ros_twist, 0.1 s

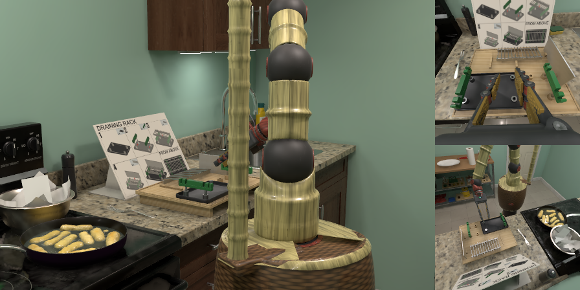R 618 -206 148, 73 33 -60, 41 -91 0, 36. Base. Camera -945 851 579, 82 -54 -20, -55 -83 0

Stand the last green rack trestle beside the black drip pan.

twist: {linear: {x: 0.084, y: -0.200, z: 0.008}, angular: {x: 0.00, y: 0.00, z: 0.00}}
gripper: {position: 0.036}
cmd_vel: {linear: {x: 0.000, y: 0.000}, angular: {z: 0.00}}
